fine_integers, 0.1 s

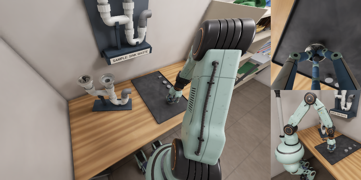R 283 -291 48, -1 1 -100, 100 6 0, 3, tips 0 -9 145, 9 5 145, -8 4 144. Base. Camera 42 174 708, 56 -30 -78, -47 -88 0
28346,-29104,4818,-21529,-22764,-22,338,0,-922,14463,944,526,14458,-798,427,14445,0,0,0

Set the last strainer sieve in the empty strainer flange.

29513,-26726,8902,-21523,-22762,-21,0,0,-277,14141,-13,31,13927,169,-84,13891,12,3,0
